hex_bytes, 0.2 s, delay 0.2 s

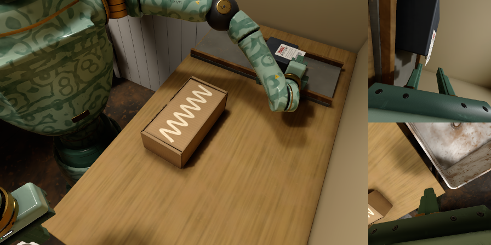R -250 471 102, 4 100 3, -79 5 -61, 0. L 374 562 650, 48 17 86, 9 -99 14, 34. Base. Camera 669, 0 81 59, 100 0 0

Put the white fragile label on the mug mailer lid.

800800800800800800FFF7FE8059207ED80A7FCAFE800800800
